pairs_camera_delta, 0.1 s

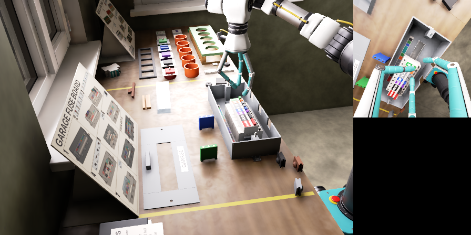R 205 -102 1117, 6 84 55, 99 -11 6, 44, tips 0 1 188, 36 21 200, -36 21 200. Base. Camera 666, -6 -83 -56

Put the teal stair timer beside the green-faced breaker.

position x=-1 y=-1 z=+3 rotation rx=-0.2 ry=+0.1 rz=-0.1 grip=+6 thumb thumb_x=+0 thumb_y=+9 thumb_z=-4 index index_x=+0 index_y=+0 index_z=+0 middle middle_x=+0 middle_y=+0 middle_z=+0 | base forward=+40 left=-24 turn_left=+0.0
